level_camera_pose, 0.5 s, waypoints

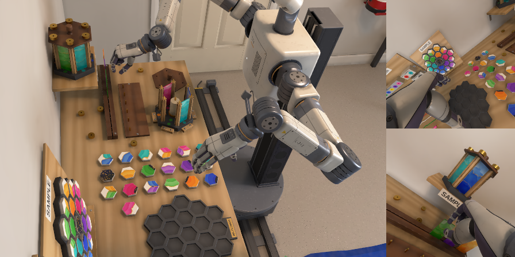R -190 1041 1224, -35 94 -6, -92 -35 -18, 4, tips 15 33 124, 15 61 125, 6 44 75, -10 40 66, -22 39 60. L 159 889 686, 0 100 0, 98 0 21, 96, tips 15 12 123, 21 -106 124, 4 -106 125, -13 -107 122, -28 -104 102. Base. Camera 1197, 8 74 67, 99 -11 0
R453760556465594494408465482004t500500500i500500500m500500500r500500500l500500500 L540722421500600500598500521096t500500500i500500500m500500500r500500500l500500500 B500500500

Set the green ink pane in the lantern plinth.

R440763559464593493409463482005m499500500r499500500l501500500
